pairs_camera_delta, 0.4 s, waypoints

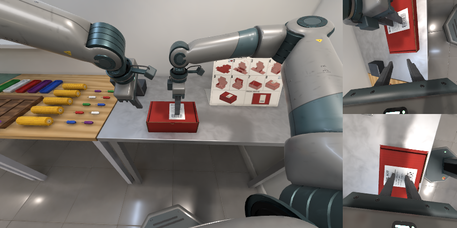R 29 -24 589, 0 69 72, -3 72 -69, 35. L -133 -61 497, 2 31 95, -2 95 -31, 50. Base. Camera 485, 0 -72 -70

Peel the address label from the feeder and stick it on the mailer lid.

R: position x=+0 y=+2 z=-13 rotation rx=-0.2 ry=-0.5 rz=-0.1 | L: position x=+0 y=+1 z=+1 rotation rx=+0.0 ry=-0.3 rz=+0.1 | base forward=+0 left=+0 turn_left=+0.0
